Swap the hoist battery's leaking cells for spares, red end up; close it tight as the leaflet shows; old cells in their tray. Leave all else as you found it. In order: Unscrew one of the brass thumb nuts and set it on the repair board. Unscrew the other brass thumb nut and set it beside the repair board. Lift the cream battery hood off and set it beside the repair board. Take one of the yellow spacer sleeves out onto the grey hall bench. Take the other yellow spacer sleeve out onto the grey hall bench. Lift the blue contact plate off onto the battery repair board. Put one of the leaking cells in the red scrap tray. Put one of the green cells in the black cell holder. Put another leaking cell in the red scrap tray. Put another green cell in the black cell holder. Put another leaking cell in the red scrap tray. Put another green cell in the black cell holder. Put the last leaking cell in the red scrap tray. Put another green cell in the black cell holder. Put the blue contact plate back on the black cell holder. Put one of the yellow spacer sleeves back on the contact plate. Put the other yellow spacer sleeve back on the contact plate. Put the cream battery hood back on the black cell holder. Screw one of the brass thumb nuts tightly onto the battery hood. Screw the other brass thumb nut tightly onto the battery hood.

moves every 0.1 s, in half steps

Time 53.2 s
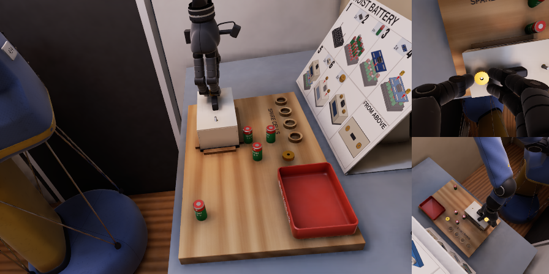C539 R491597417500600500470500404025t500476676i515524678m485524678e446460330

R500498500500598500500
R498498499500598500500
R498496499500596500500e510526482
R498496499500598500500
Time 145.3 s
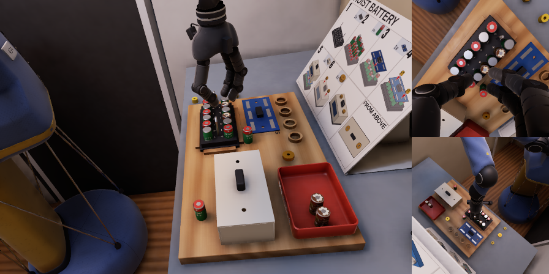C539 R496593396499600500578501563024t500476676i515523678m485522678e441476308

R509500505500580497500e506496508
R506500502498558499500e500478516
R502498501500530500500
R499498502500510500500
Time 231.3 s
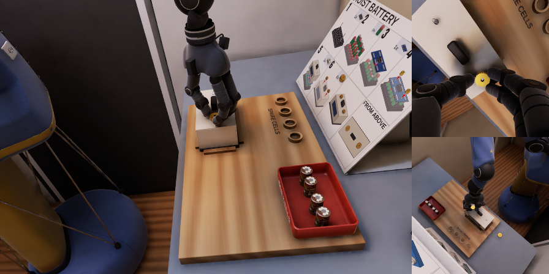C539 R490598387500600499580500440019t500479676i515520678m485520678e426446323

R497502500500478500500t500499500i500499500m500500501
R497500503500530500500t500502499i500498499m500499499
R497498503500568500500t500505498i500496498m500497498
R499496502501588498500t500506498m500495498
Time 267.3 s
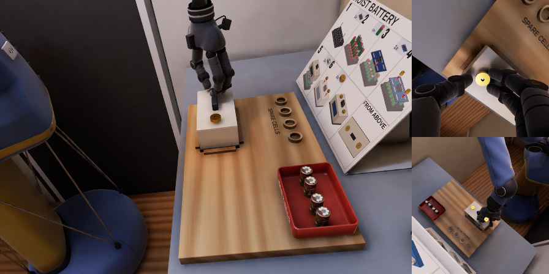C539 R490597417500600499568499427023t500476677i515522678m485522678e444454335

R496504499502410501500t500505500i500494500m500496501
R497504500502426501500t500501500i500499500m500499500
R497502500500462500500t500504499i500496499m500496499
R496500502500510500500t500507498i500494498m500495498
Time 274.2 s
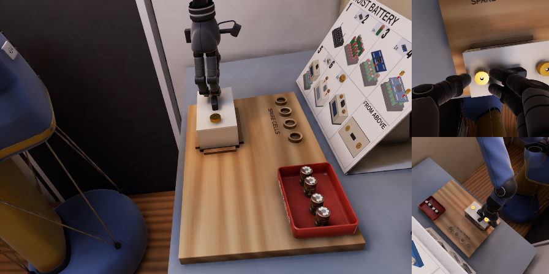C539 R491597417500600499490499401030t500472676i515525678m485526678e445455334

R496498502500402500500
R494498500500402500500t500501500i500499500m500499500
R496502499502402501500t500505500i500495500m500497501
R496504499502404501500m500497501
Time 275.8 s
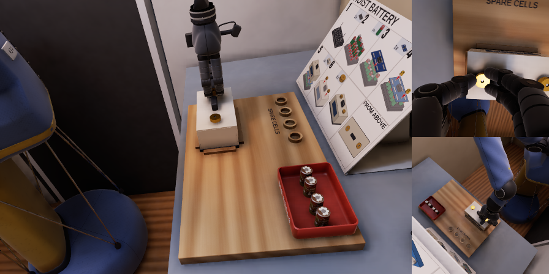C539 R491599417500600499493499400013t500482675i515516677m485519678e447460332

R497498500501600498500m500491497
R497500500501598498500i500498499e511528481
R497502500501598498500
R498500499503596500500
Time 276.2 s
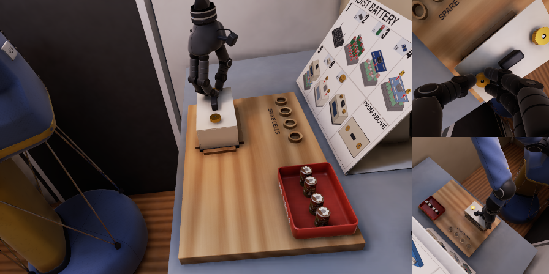C539 R491599417500600498427499432013t500482675i515516677m485518678e449464329

R497500500503596500500
R497498500501598498500e510528482
R497498500500598500500
R497500500500594500500e504508495
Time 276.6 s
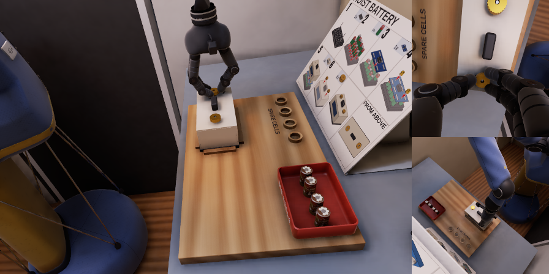C539 R491599416500600499400500498013t500482675i515516677m485518678e450468326

R497498500500592500500
R497498500500590500500
R497500500501590498500
R497498500501592498500
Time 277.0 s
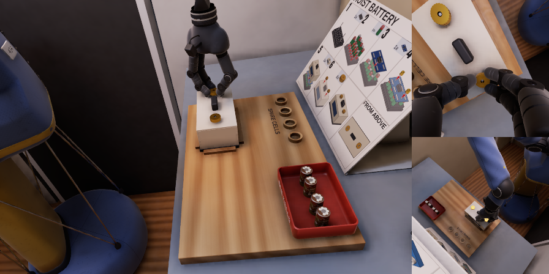C539 R491599416499600499422500562013t500482675i515516677m485518678e450469325

R496498502500594500500
R496500502498594499500
R496498502498594499500e508520491
R496498502500592500500
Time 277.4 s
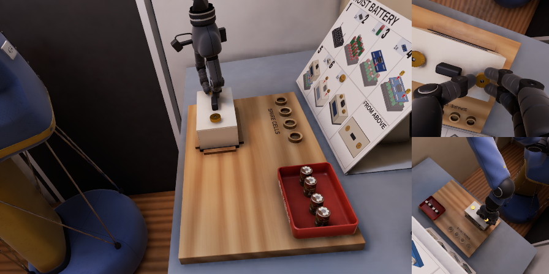C539 R490599416500600499482501598013t500482675i515516677m485518678e451472323

R497500500501592498500
R496498502501592498500
R496498502500594500500
R499498502500594500500e508520494
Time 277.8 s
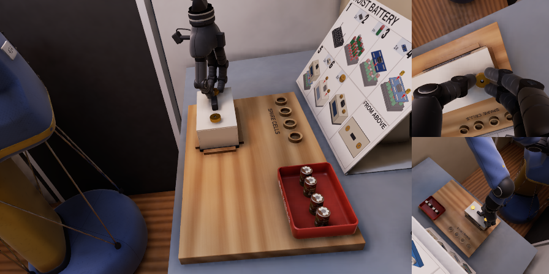C539 R490599416499600500550501587013t500482675i515516677m485518678e452474322

R497498503498594499500
R496498502498592499500t500506498m500493497
R497498500500582500500t500502499i500499500m500497499
R497498500501566498500t500499500i500501500m500501500
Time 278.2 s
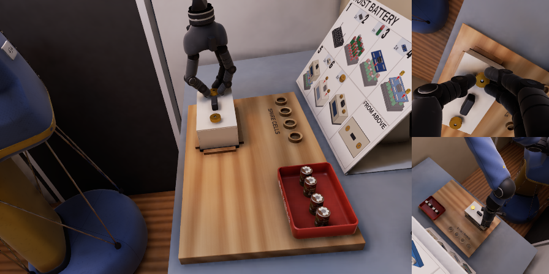C539 R490599416499600499593501537013t500481675i515516677m485518678e453476322

R497498500501540498500t500498500i500502500m500502500e504516493
Rt500497500i500504500m500503500
R498498499500502500500t500496500i500505500m500504500
R497498500t500495500i500507500m500506500
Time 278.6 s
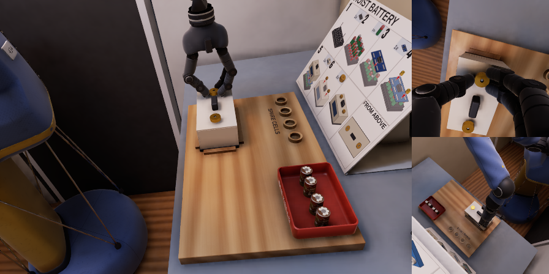C539 R490599416500600500598501519020t500478675i515519677m485520678e453478321

Rt500496501i500507501m500507500
Rm500506500
R497498500500490500500t500498501i500502501m500505501
R497496500500468500500m500501501
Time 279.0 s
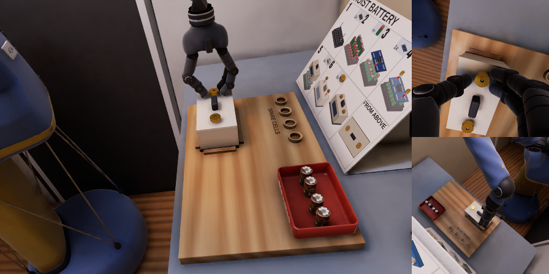C539 R490599416499600500598501522030t500474676i515525678m485527678e453478321

R499494502498444499500e494480510
R500492500498424499500m500499500e486460519
R500490500500412500500m500499500e485466514
R498488499500408500500e490482505
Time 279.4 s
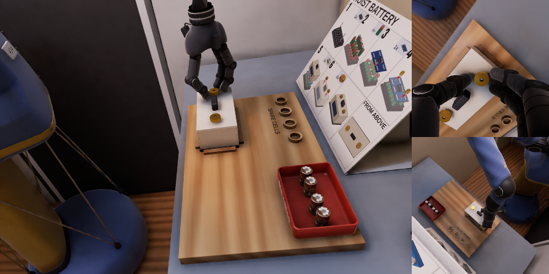C539 R490598416500600499572501569031t500473676i515525678m485527678e450470324

R500490497500406500500e493490502
R500492500500406500500e496490505
R499494502500408500500e496490507
R498496499499406502500
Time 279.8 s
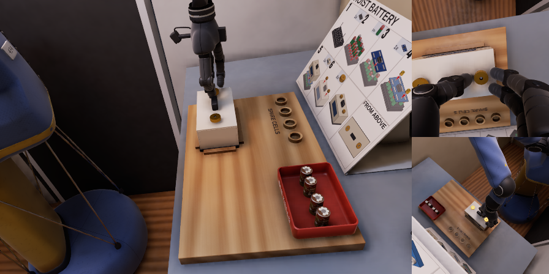C539 R491597416500600500510500599029t500474676i515525678m485526678e449467325

R498498499500408500500e504510495
R500498500500410500500
R500500500500410500500e503502503
R499496504500406500500
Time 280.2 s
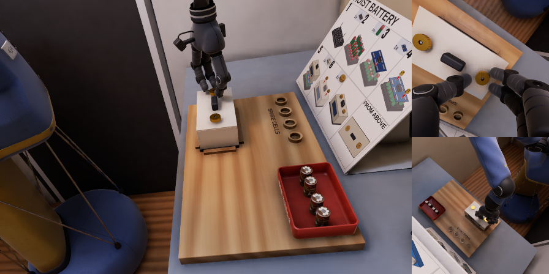C539 R491597416499600499444500583030t500473676i515525678m485526678e449466326

R499496504500404500500
R497496503500402500500
R497496503500404500500
R497496503500404500500e498492506
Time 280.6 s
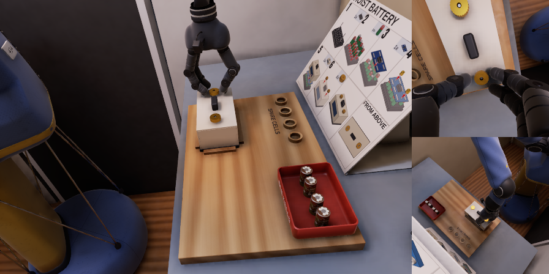C539 R491597416499600499403499524030t500473676i515525678m485526678e447462329

R499496502500402500500
R497498503500402500500
R496496505501404498500
R496496502500404500500
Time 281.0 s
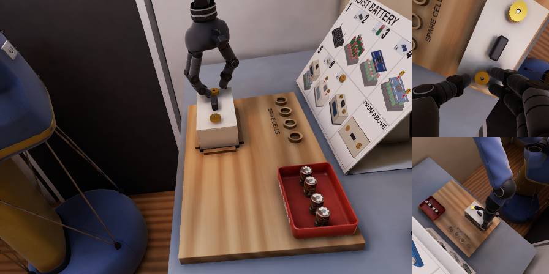C539 R491597417499600499412499453030t500473676i515525678m485526678e446459331

R496496502500402500500
R496498502500402500500
R494498500500404500500
R494498500500402500500i500502501
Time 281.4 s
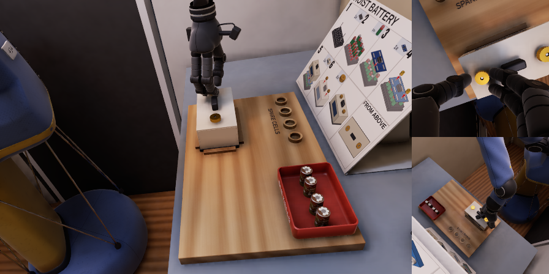C539 R491597417499600499467499406029t500473676i515524677m485526678e444454335

R497498500500402500500e496494505
R497498500500404500500i500502501
R496498499500404500500
R496502499500402500500t500505500i500494500m500496501
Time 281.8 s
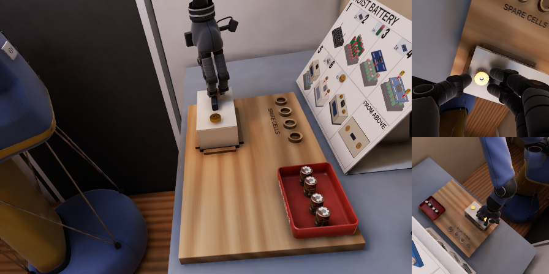C539 R491597417500600499539499408029t500473676i515526678m485523677e442451338

R496504499502404501500
R496506499502406501500t500505500i500494500m500497501e500496506
R496504499500420500500t500505500i500495500m500497500e513522485
R497504500500440500500t500502499i500498499m500497499
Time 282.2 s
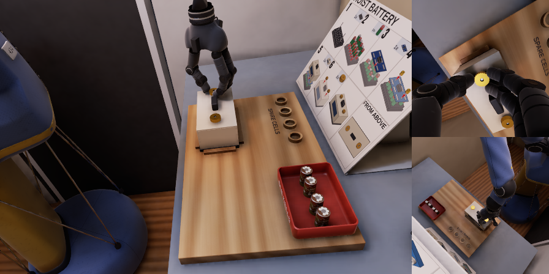C539 R490598417500600499589500454018t500479676i515519679m485519678e443450338

R497502500500490500500t500505498i500495498m500495498e512520486
R497498503500538500500t500508497i500494498m500493498
R497498503500572500500t500509497m500493498
R499498502500590500500m500493498
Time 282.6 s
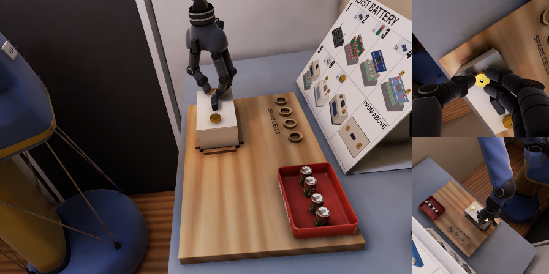C539 R490599417499600499578500438013t500481676i515517677m485517678e444454336

R500498503498596499500i500494498
R499500502498598499500
R497504500501600498500i500497499m500492497
R498502499504600498500
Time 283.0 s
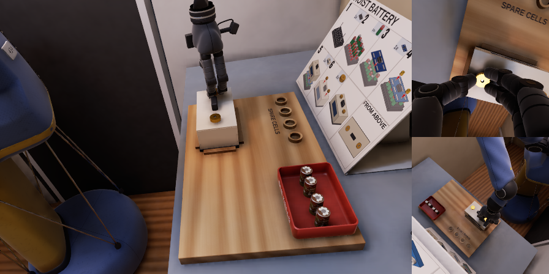C539 R491598417500600498517498401012t500482675i515515677m485518678e446456335

R498502499504598498500e512536471
R498500499503598500500m500490496
R497500500500596500500
R497502500501598498500
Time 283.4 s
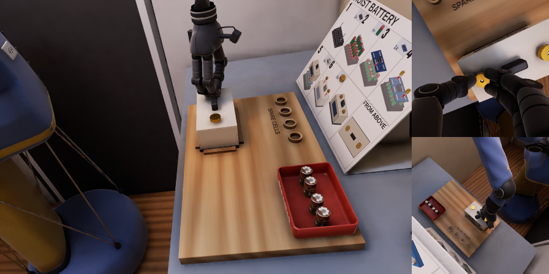C539 R491598417500600498446498416012t500482675i515515677m485518678e448460332

R498502499501598498500
R498502499503598500500e511532478
R497500500501596498500
R498500499501598498500
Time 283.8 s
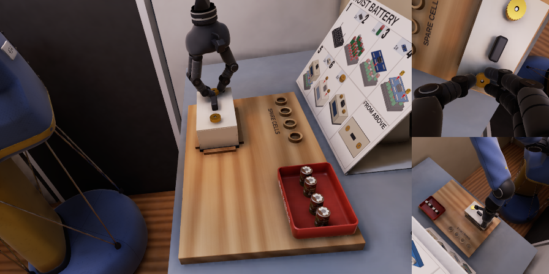C539 R492599416500600499403500474012t500482675i515515677m485518678e449465328

R497500500500596500500
R497500500500592500500e510526485
R497500500500590500500e505514491
R497500500501592498500
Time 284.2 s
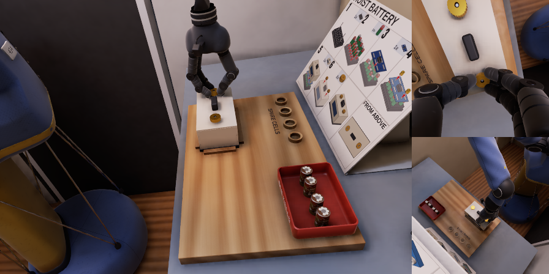C539 R491599416499600499410500543012t500482675i515516677m485518678e450468326

R497500500501594498500
R497500500500594500500
R497500500500594500500
R497500500500592500500
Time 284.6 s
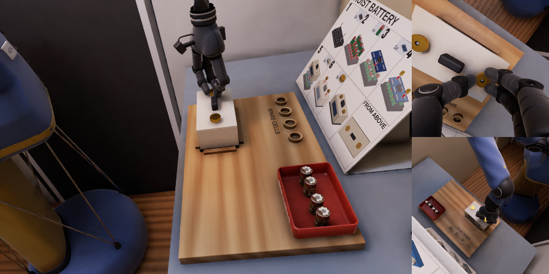C539 R491599416499600499460500592012t500482675i515516677m485518678e450470324

R497500500501592498500
R497500500500594497500
R497500500498594499500
R499500502500592500500e508522491
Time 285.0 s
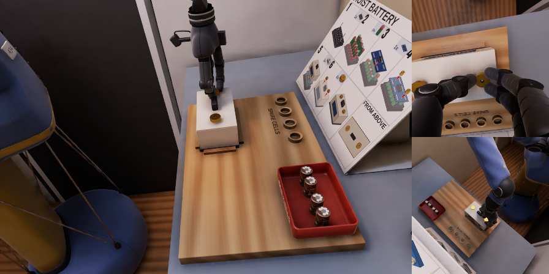C539 R490599416500600499529501596012t500482675i515516677m485518678e451472323

R499500502501594498500
R497500500501594498500
R497500500500594500500i500498500
R499500502500586500500t500503499i500499500m500495498
